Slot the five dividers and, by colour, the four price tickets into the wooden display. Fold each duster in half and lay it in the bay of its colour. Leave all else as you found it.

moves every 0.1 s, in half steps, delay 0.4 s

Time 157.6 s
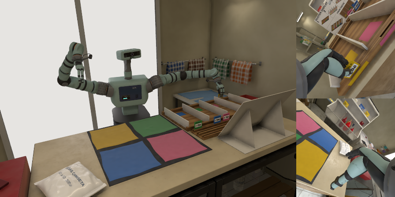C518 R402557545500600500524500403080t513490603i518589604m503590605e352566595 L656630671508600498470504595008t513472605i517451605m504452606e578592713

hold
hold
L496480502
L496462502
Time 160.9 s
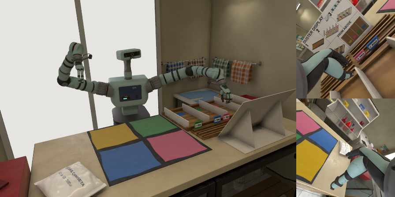C518 R402557545500600500524500403080t513490603i518589604m503590605e352566596 L631614578500600500457499590023t513478605i517443605m503443605e587573665

L492520468
L491522470
L491522476
L495510486
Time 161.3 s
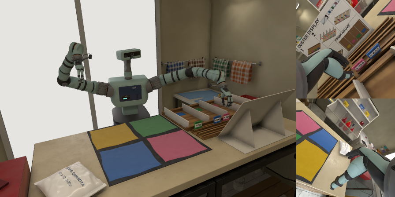C518 R402557545500600500524500403080t513490603i518589604m503590605e352566596 L629616567500600500456500590023t513478605i517443605m503443605e585573654

hold
hold
hold
hold
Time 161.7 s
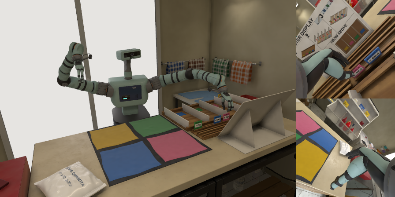C518 R402557545500600500524500403080t513490603i518589604m503590605e352566596 L627621561500600500457500590023t513478605i517443605m503443605e584576648

L500504502
L500510502
L498516504
L498520504
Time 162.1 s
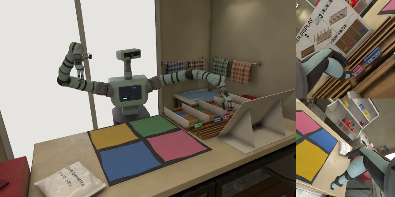C518 R402557545500600500524500403080t513490603i518589604m503590605e352565596 L627621560500600500456500590023t513478605i517443605m503443605e584576647

L500522504e498504496
L500522504
L498516504
L498512502
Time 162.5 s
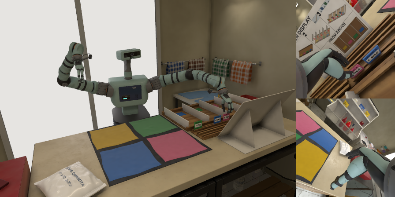C518 R402557545500600500524500403080t513490603i518589604m503590605e352566596 L627625561500600500456500590023t513478605i517443605m503443605e584577647

L500504502500498500500
hold
hold
Lt500496500i500503500m500503500
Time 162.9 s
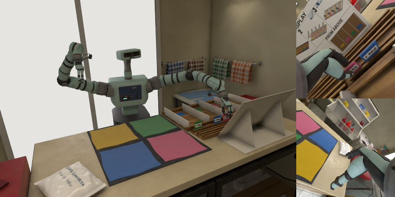C518 R402557545500600500524500403080t513490603i518589604m503590605e352566596 L628630561500600500456500590023t513478605i517443605m503443605e585578647

Lt500494500i500505500m500505500
L496496502i500505500m500505500
Lt500495500i500505500m500505500
Lt500495500i500505500m500505500
Lt500495500i500505500m500505500
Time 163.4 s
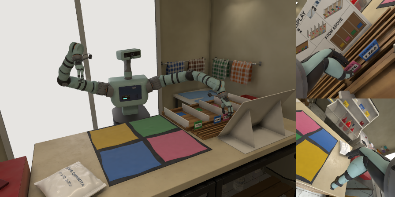C518 R402557545500600500524500403080t513490603i518589604m503590605e352565596 L628630561500600500456500590022t513478605i517443605m503443605e585578647

Lt500495500i500506500m500505500
Lt500495500i500506500m500505500
Lt500495500i500506500m500505500
Lt500496498i500503498m500501499
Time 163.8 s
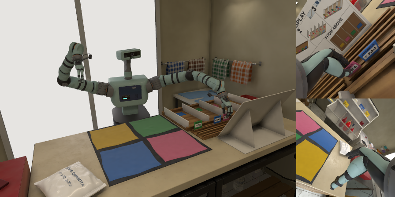C518 R402557545500600500524500403080t513490603i518589604m503590605e352565596 L628630561500600500456500590009t513471605i517450606m504450605e585578647

Lt501493497i500504498
Li500503498
Lm500501499
Lm500502499
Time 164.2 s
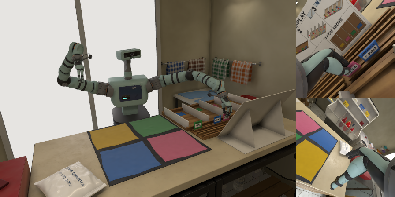C518 R402557545500600500524500403080t513490603i518589604m503590605e352565596 L628630561500600500456500590001t513468605i518455606m503454606e585578647

hold
L498494504
L498486502
L498478502
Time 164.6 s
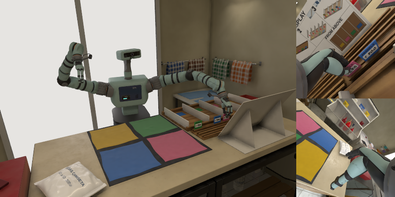C518 R402557545500600500524500403080t513490603i518589604m503590605e352566596 L628630561500600500456500590001t513467604i518454606m503453605e585578647

L498470502
L498464504
L496460506
L496456508
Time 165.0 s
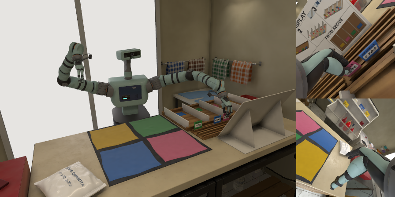C518 R402557545500600500524500403080t513490603i518589604m503590605e352565596 L628630561500600500456500590001t513467604i518454606m503453605e585578647

L493456514
L489456520
L489462524
L489468522
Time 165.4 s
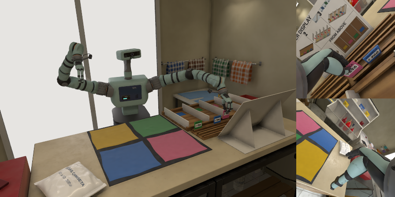C518 R402557545500600500524500403080t513490603i518589604m503590605e352565596 L627623561500600500456500590000t513467604i518454606m503453605e584576648

L489472520
L491480518
L494488510
L496494504
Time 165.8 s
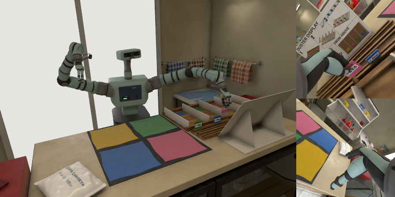C518 R402557545500600500524500403080t513490603i518589604m503590605e352565596 L626614565500600500456500590000t513467604i518454606m503453605e585572652

hold
hold
hold
hold
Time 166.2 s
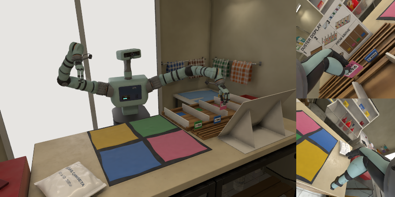C518 R402557545500600500524500403080t513490603i518589604m503590605e352566596 L624610568500600500456500590000t513467604i518454606m503453605e585571656

L498496502e506520496
Le510534496
Le510534494
Le508532494
Le506530494
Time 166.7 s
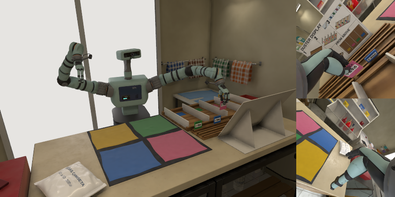C518 R402557545500600500524500403080t513490603i518589604m503590605e352566596 L624610567500600500456500590000t513467604i518454606m503453605e585571656

Le506534490
Le507538486
Le505538488
Re502502496 Le503540484
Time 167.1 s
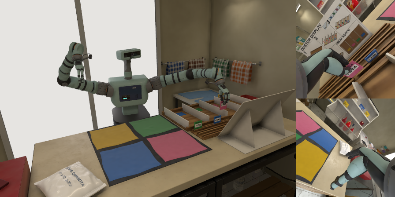C518 R402557545500600500524500403080t513490603i518589604m503590605e352565596 L624610568500600500456500590000t513467604i518454606m503453605e587578656

Lt500495498i499505498e501540480
Le499540478
Le497544472
L498496506e495544478
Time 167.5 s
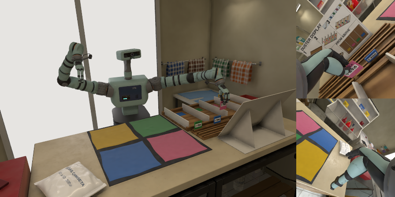C518 R402557545500600500524500403080t513490603i518589604m503590605e352566596 L624610568500600500456500590000t513467604i518454606m503453605e589586654

L497498518e500530500
L497496530e507508526
L496494538498500498500
L496494540
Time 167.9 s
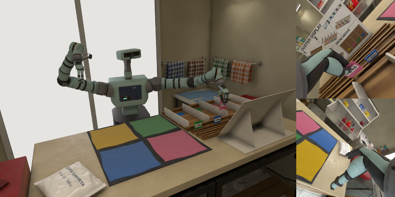C518 R402557545500600500524500403080t513490603i518589604m503590605e352566595 L624610568500600500456500590001t513467604i517455605m503454605e589595651

L496494544498500500500
L496496546
L498496552498500500500
L497496558
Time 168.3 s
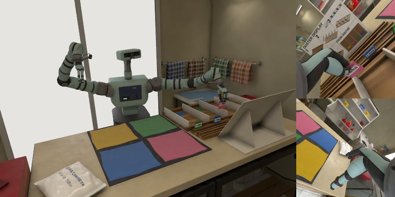C518 R402557545500600500524500403080t513490603i518589604m503590605e352566595 L624610574501600499456501590001t513468604i517455605m503454605e590598656

L495496564498498500500
L495496568e492472576
L493496570500500500500e493502566
L493496572500500500500
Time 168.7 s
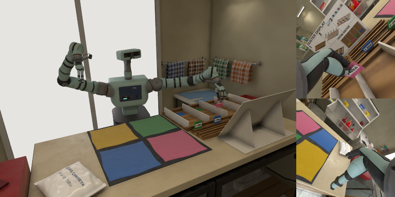C518 R402557545500600500524500403080t513490603i518589604m503590605e352566595 L624610584502600497455503589001t513468604i517455605m503454605e592596669

L494496576500500500500
L496496582500500500500
L496498586500498500500
L496496586
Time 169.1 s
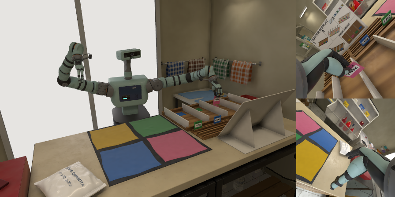C518 R402557545500600500524500403080t513490603i518589604m503590605e352566595 L622610598503600496455505589001t513468604i517455605m503454605e590592685

L494496586502500500500
L492498586
L492502586502500500500
L494504588
